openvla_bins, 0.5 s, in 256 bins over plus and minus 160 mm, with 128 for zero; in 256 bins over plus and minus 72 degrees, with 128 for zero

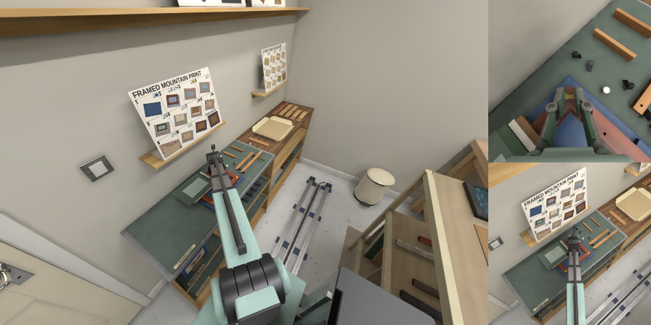R -192 13 1150, -12 16 98, 98 -13 15, 17. Base. Head -56 42. Camera 841, 0 -74 -67

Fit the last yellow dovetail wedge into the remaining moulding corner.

128 129 133 115 129 126 0 128 128 128 128 128
